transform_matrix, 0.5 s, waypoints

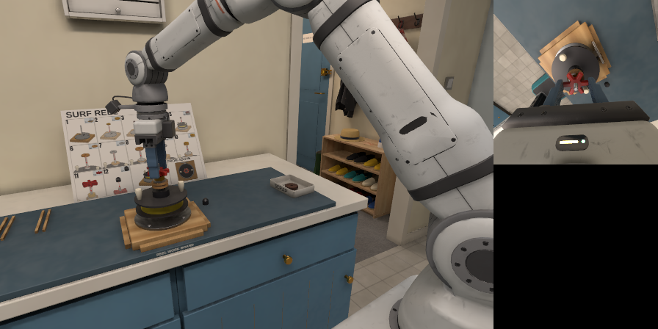R 607 243 162, 0 0 -100, 84 -54 0, 49. Camera -42 404 381, 80 -50 -31, -53 -85 -1
matrix: 0.539 0.842 0.004 0.607 0.842 -0.539 -0.002 0.243 0.000 0.005 -1.000 0.162; gripper: 0.049

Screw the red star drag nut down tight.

matrix: 0.539 0.842 0.004 0.607 0.842 -0.539 -0.002 0.243 0.000 0.004 -1.000 0.162; gripper: 0.061
